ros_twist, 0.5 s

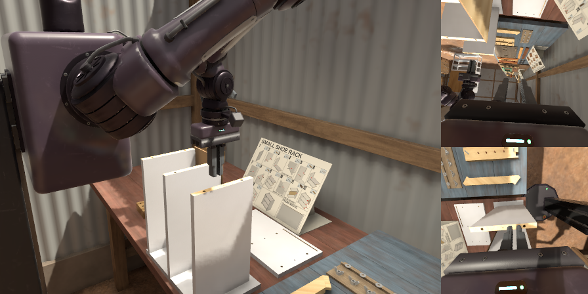R 339 -89 409, 0 -1 -100, -100 -3 0, 7. L 597 213 531, 0 -87 -50, 100 0 1, 27. Base. Camera -73 -705 711, 54 78 -31, 82 -57 1

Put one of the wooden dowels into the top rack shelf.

right_twist: {linear: {x: 0.000, y: 0.001, z: 0.000}, angular: {x: 0.00, y: 0.00, z: 0.00}}
right_gripper: {position: 0.009}
left_twist: {linear: {x: -0.083, y: 0.152, z: -0.255}, angular: {x: 0.61, y: -0.02, z: -0.02}}
left_gripper: {position: 0.020}
cmd_vel: {linear: {x: 0.000, y: 0.000}, angular: {z: 0.000}}
